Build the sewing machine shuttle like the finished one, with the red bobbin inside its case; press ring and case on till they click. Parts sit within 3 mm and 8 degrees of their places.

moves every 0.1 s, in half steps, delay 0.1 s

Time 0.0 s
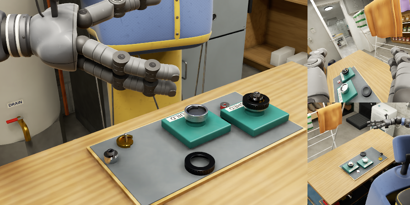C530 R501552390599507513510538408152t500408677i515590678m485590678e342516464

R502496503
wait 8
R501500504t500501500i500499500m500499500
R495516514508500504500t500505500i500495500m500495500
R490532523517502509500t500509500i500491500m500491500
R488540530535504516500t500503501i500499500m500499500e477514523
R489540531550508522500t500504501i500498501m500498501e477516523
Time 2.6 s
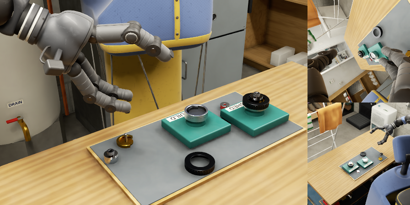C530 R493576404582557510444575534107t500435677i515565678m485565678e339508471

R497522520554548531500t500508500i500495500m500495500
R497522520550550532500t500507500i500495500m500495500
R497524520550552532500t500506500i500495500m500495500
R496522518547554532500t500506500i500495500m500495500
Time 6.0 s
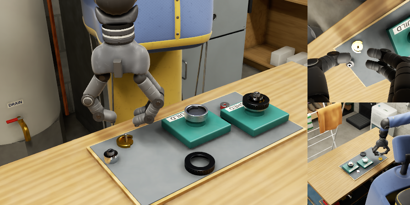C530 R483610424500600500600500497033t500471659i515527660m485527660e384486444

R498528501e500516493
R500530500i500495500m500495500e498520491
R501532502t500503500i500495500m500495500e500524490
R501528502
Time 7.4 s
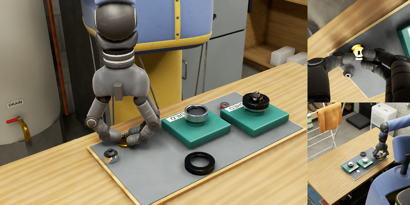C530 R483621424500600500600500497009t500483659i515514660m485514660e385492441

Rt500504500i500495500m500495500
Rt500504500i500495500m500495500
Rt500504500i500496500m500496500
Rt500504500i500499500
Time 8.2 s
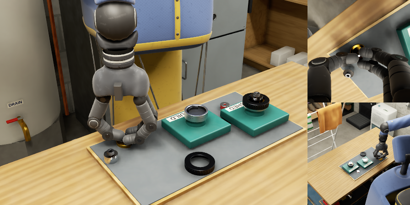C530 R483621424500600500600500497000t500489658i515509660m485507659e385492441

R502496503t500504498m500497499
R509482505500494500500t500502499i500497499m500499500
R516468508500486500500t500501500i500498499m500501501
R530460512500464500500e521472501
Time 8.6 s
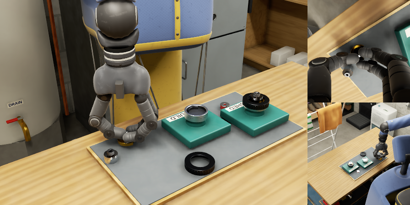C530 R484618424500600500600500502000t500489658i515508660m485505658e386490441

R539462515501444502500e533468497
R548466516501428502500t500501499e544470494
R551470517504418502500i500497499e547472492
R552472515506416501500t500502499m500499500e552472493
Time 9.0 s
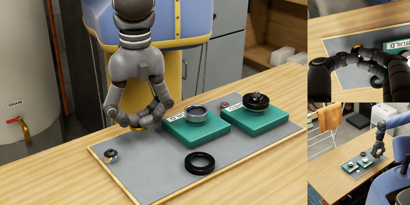C530 R492612427499600501591500541000t500489658i515508660m485506659e392484441

R556472517508416501500i500496498e558472491
R557472519510416500500t500503498e560472492
R557474519509416498500i500496498m500499499e562474492
R557478519509416498500e564476494
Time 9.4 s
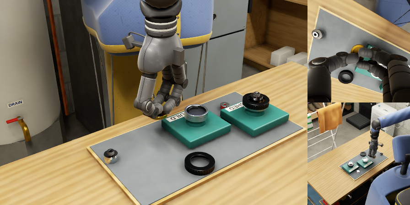C530 R503607430497600506551496586000t500489658i515508660m485505659e405477440

R557482519510416497500t500504498i500495497m500498499e565478496
R555484519512416496500i500495498e560480497
R551486517511416494500e556482497
R547490515511420494500e556486497
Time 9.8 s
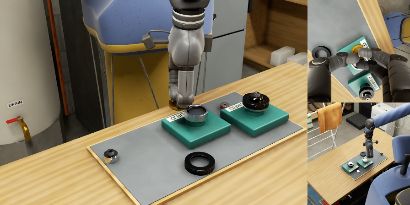C530 R514604434494599511492488599000t500490658i515508660m485504658e419472440

R544496514511430494500e553490497
R534506512508450494500e541500494
R525514509505470496500
R512512506
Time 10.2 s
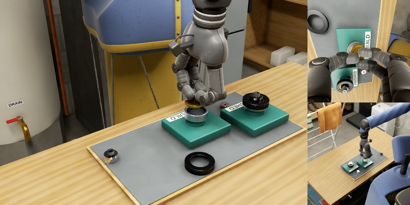C530 R522604437492599515449483585000t500490658i515508660m485504658e431469440

R505502504t500503499
R501496502499500498500t500501500i500496498m500501501
Ri500497498
R502498503498502501500
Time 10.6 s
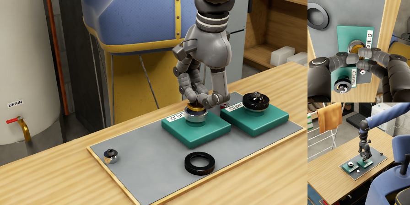C530 R523606437492599515447483583000t500489659i515508660m485505659e433469439

R501498502495510506500
R502500499489520511500
R502502499489520511500
R501502502490516507500
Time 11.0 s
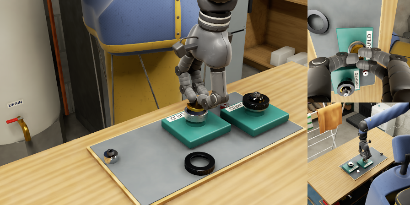C530 R523606436488599511455485588000t500489659i515508660m485505659e435469439

R498504501494508505500i500496498
R498504501
R502504503
R504502502
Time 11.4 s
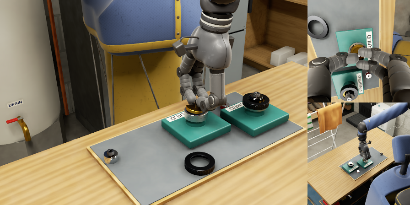C530 R523607436486599508460487591000t500489659i515508660m485505659e439469439

R504500499
hold
R501500502496500498500
R501500504491500495500
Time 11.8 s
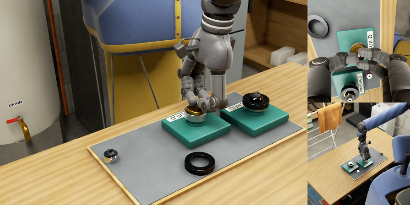C530 R523608436486599508460487591000t500489659i515508660m485505659e439469439

R501500504488500491500
R501500504490500493500
R500502503491500495500
R502504503492500496500
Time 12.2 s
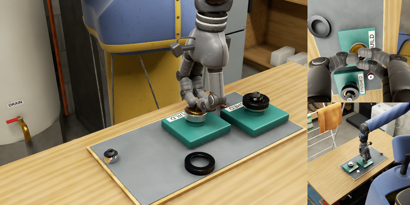C530 R523609436491600501460496591000t500489659i515508660m485505659e435469439

R501504504
R500504503i500498499
R500500503499500498500t500501500i500499500
Rt500499500i500501500m500501500e497498502
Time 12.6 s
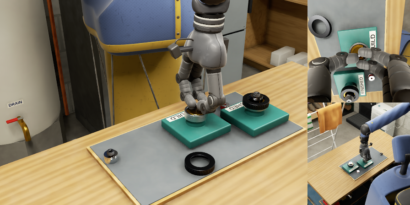C530 R523610436493600498460499591000t500489659i515508660m485505659e434470439

R501496502t500497500i500502500m500503500
Rt500496500i500503499m500504500
Rt500495500i500504499m500505500
Rt500493500i500509500m500510501
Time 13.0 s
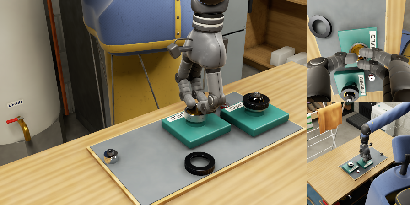C530 R523610436493600497460500591001t500486659i515511660m485508659e434469439

Rm500509501
Ri500505500m500507501
hold
hold
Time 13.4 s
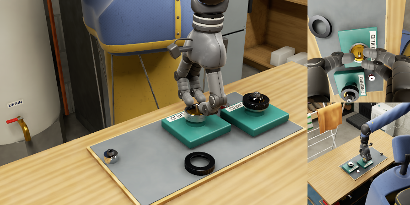C530 R523610436493600498460500591015t500480659i515518660m485517660e434469439

hold
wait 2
R509488515500494500500t500499500i500502500m500502500
R516480528498486501500t500498500i500503500m500503500
R522484536496468498500
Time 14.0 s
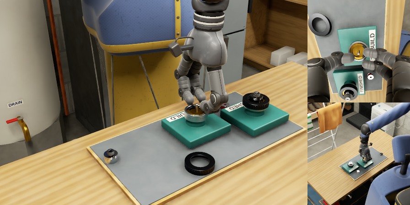C530 R524608438494600497457500590018t500479659i515519660m485519660e434468439

R525494539492450496500t500498500i500502500m500502500
R523500540489438496500e512486509
R523500540486432495500t500498500i500502500m500502500e513482510
R524502542485430497500e515484509
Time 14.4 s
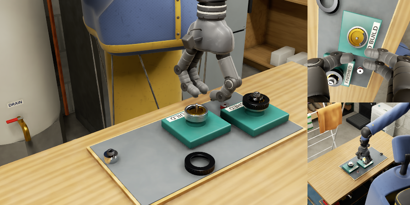C530 R528608445498599490427506568022t500477659i515522660m485521660e438465442

R526504543483428498500t500498500i500502500m500502500e520488507
R526506543480430500500e525490506
R524506542478430501500e529490505
R523508540478432504500e536492505
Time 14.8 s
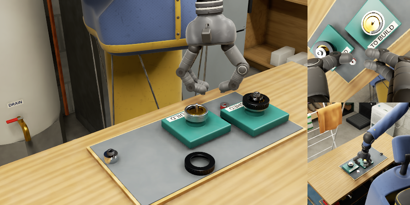C530 R534609453508597478403513522026t500475659i515524660m485523660e444461444

R521508537476432505500e539494505
R520510535473434508500
R518510529473438508500
R515512526479450509500
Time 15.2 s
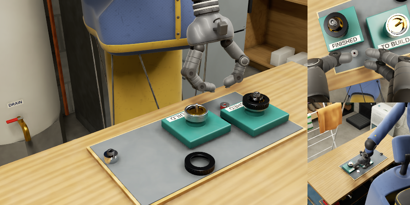C530 R538611461518592466406506466026t500475659i515524660m485524660e456458446

R510512520483464508500
R507508512491480505500
Re503502500
hold
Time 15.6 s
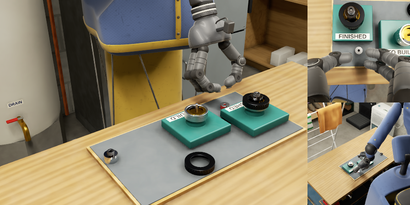C530 R540613463522590463414500450026t500475659i515524660m485524660e462459447

hold
hold
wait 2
R502500503
hold
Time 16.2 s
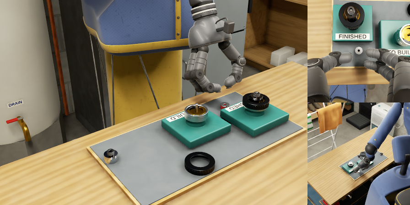C530 R540613463522590463413500450026t500475659i515524660m485524660e462459447

hold
hold
R504504495509500505500t500501500i500499500m500499500
R507512490523500513500
R509518483537500519500
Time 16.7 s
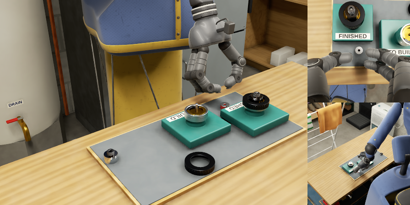C530 R540614463520591465413500450026t500475659i515524660m485523660e461460446

R511518484545500523500i500499500
R510518487543500523500e485538474
R508518491532500518500e505532481
R506518498519500511500e508526484
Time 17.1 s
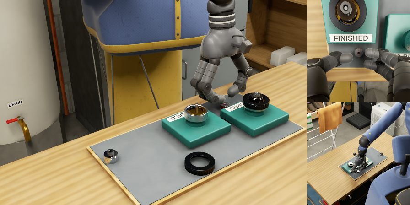C530 R541619460503600495413500450024t500476659i515522660m485523660e455469440

R501518502t500504500i500496500m500495500
R500512503t500505500i500495500
Ri500495500m500495500
Rt500503500i500495500m500495500
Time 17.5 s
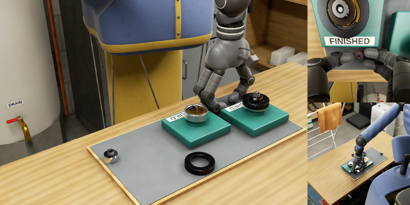C530 R542622460500600500413500450018t500479659i515520660m485519660e456471438

R501498502t500503500i500495500m500495500
Rt500503500i500495500m500495500
Rt500501500i500498500m500494500
Rt500499499i500500499m500494499
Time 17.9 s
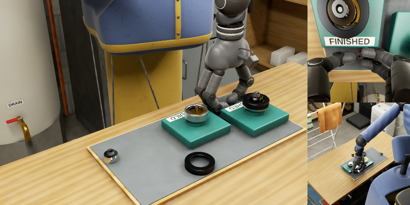C530 R542622460500600500413500450010t500482659i515515661m485515661e456471438

Rt500499499m500493499
Rt500502499i500498499m500499498
Rt500504499i500496499m500499499
Rt500505499m500498498
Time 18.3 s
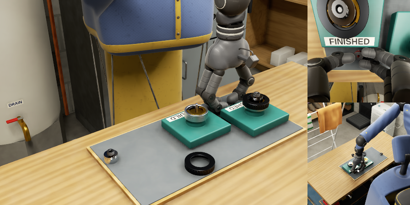C530 R542622460500600500413500450010t500480659i515515660m485511661e456471438

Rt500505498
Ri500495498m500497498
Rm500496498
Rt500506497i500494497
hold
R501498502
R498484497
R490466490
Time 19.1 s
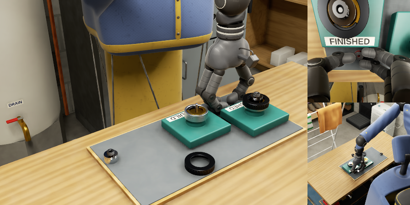C530 R542622460500600500413500450010t500481659i515515661m485511661e456471438

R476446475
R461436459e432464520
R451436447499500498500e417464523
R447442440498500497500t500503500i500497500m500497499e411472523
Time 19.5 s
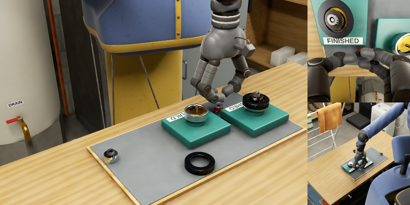C530 R537612454500600500413500450002t500485657i515511659m485509659e446465441

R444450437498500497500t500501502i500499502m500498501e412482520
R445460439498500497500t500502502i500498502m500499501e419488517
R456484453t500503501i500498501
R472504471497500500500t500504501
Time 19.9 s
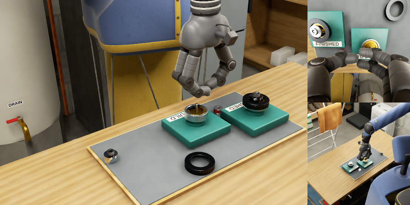C530 R525602441504600499413502450000t500488658i515509660m485506660e428460445

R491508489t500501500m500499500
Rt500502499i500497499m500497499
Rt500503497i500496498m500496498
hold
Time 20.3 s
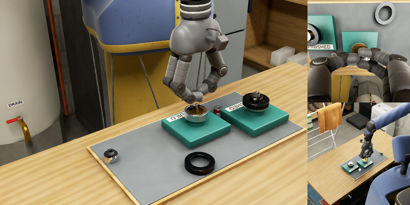C530 R522603436504600498413502450000t500491658i515507660m485506660e424461445

R505496509496508501500t500502498i500499499m500499499
R513494520487520503500t500498500i500503500m500504500
R525500536477534503500t500493501i500509501m500510501e550500492
R536512553469546499500t500489502i500513501m500513501e571530471
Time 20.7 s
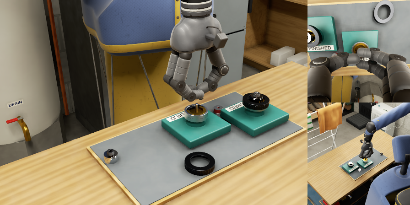C530 R523603438503600493410500456000t500491657i515506659m485505659e427460446

R541524560465552497500t500494501i500507501m500507501e599546462
R539526558466546496500t500491501i500510501m500510501e620542469
R540526555471540495500e633528486
R538526556475534494500t500495500i500505500m500505500e645500512
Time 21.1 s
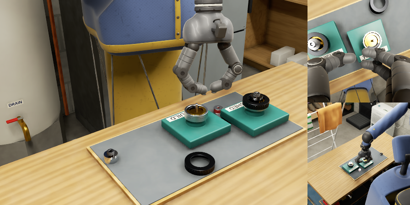C530 R530607448499596471401496489013t500481659i515517660m485517660e446466441

R537528555481526495500t500497500i500503500m500503500e650472541
R530522545485518497500t500498500i500502500e621474543
R515512526e561492521
R503504508e511502501
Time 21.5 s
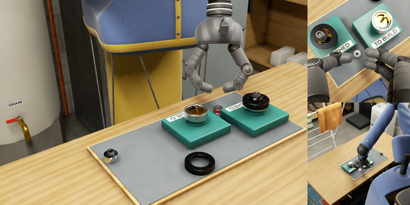C530 R537612458496590457400500509025t500476659i515523660m485523660e476463448

hold
hold
R502502496513500497500
R503510490528500496500t500501500i500499500m500499500e406528459
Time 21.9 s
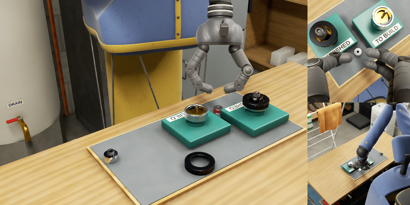C530 R537613459496590457400500509026t500475659i515523660m485523660e475463447

R497518482544500494500e373534453
R497520482551500494500e367548451
R499518486548500493500e385560455
R500520490538500494500e418560465
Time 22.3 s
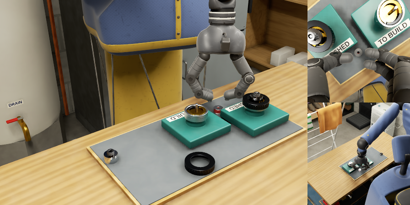C530 R537617457498598482400500510024t500476659i515523660m485523660e457469440

R504520495522500496500e456544476
R502518499t500504500i500496500m500496500
R502518499i500496501m500495500
Rt500503501i500496501m500495500
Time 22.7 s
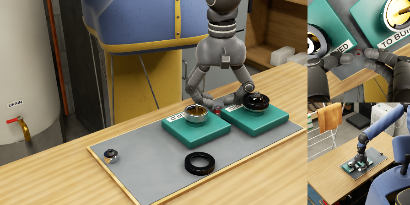C530 R537620456501600499400501509019t500479657i515520659m485521660e446477435

Rt500502501i500497501m500495500
Rt500502502i500496501m500495500
Rt500502502m500495500
Rt500503501i500497501m500495499
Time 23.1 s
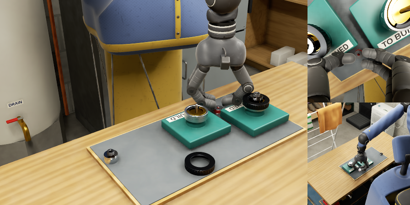C530 R537620456501600499400501509010t500482658i515516659m485515660e446477435

Rt500504501i500497501m500495500
Rt500504501i500496501m500495500
Rt500504501m500496500
Rt500504501i500496501m500497500
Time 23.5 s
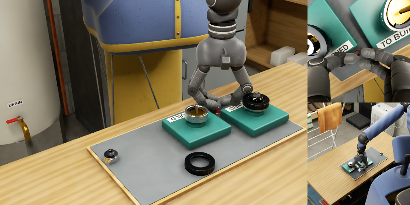C530 R537620456501600499400501509003t500485658i515513659m485509660e446477435

Rt500504500i500496501
R500516503t500505500i500496501
Ri500496501
Rt500501499i500501500m500499499
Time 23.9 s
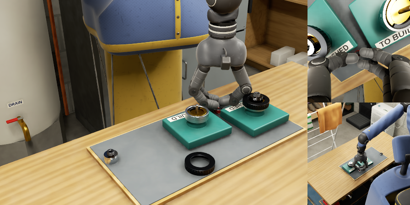C530 R537620455501600499400501509000t500489659i515510659m485507660e447477435

Rt500502499i500499500m500498499
Rt500503498i500498499m500496498
R501514504
R501504504501500502500t500501499i500501501m500500499
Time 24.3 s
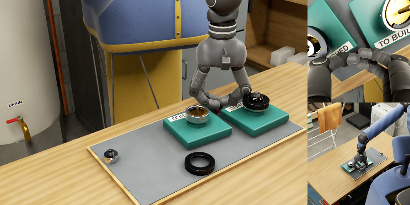C530 R537620455501600499400501509000t500491657i515507658m485505659e446477435

R499494506500498500500t500497501i500504503m500505501
R499486508493488498500t500489502i500511503m500513501
R497482512484478495500t500494501i500506502m500507501
R498482514474468492500t500489501i500511501m500512501
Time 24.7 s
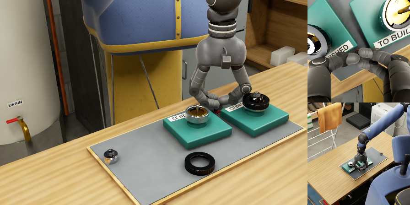C530 R537619456501600498400501506000t500488658i515511659m485510660e446475435

R497486515465460491500t500497500i500503500m500504500
R497490515461456495500t500492500i500508500m500508500e527466519
R495492514459458496500e541468521
R498492514466466498500i500505500
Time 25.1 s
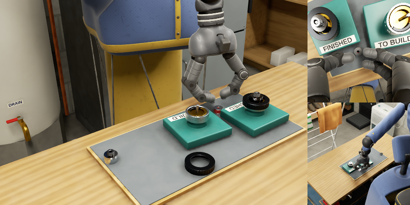C530 R536616458510597477403505478017t500479658i515519660m485519660e449469439

R497492512474476499500m500502500
R497496510486488501500
hold
hold
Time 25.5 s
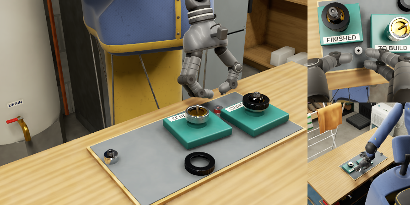C530 R535615459517591462409500459026t500475658i515523660m485523660e457464443

R501498502500500500500
R501498502
hold
Rt500499500i500502500m500502500
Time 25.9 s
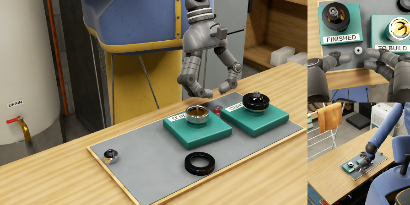C530 R535615459518591462409500459026t500475658i515523660m485523660e457464443

R492496499503506500500
R481494495504512499500t500497500i500503500m500503500
R478492491507518500500t500496500i500504500m500504500
R480494493510522500500
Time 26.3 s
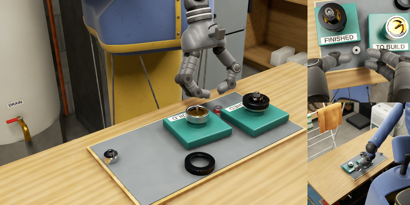C530 R532614458516591463407501464030t500473658i515526660m485526660e453464442

R484494495513526500500t500494500i500506500m500506500
R484494495511526501500t500497501i500503500m500503500e474498499
R482494493511526501500t500493503i500507502m500507502e477496503
R484494495511528501500t500498500i500502500m500502500
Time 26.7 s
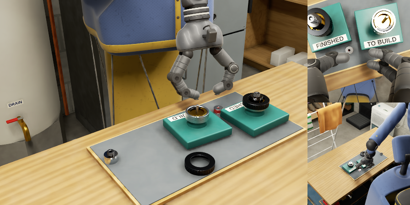C530 R528614456509594468402503482041t500467659i515531660m485531661e448463443

R484494495511528501500t500495504i500508508m500508508
R486496495510528503500t500495505i500506506m500506506
R486498495508528504500t500490512i500505509m500505509
R489498496508528504500t500497506i500502503m500503503
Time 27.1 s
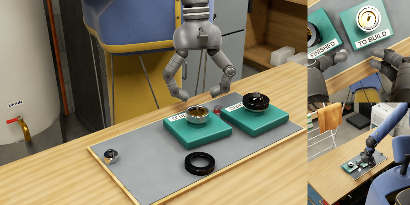C530 R525613455503596474400503500054t500462663i515539667m485538667e445463442

R490500497507524502500t500495509i500505508m500505508
R493504498507520502500t500497505i500505506m500505506
R496502501504512502500
hold
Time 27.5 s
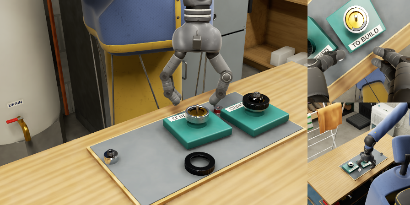C530 R522614454496598480402500519069t500454675i515545676m485545676e444465441

Rt500499500
hold
R501500502
R503504500
